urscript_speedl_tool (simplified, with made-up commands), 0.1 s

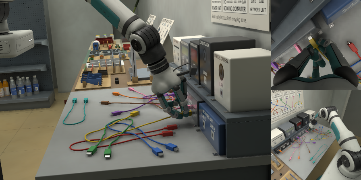R 123 338 1101, 40 91 4, -91 40 -6, 25, tips 0 28 100, 13 -5 148, 10 13 147, -10 14 147, -14 -6 148. Base. Camera 379, -2 23 97, 100 7 0

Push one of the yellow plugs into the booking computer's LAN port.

speedl(in_tool([0.003, -0.026, 0.010, 0.05, 0.01, -0.05]), a=5)
rq_move(216)
set_thumb([0.000, 0.000, 0.000])
set_index([0.000, 0.000, 0.000])
set_middle([0.000, 0.000, 0.000])
set_ring([0.000, 0.000, 0.000])
set_little([0.000, 0.000, 0.000])
set_base([0.000, 0.000, 0.00])
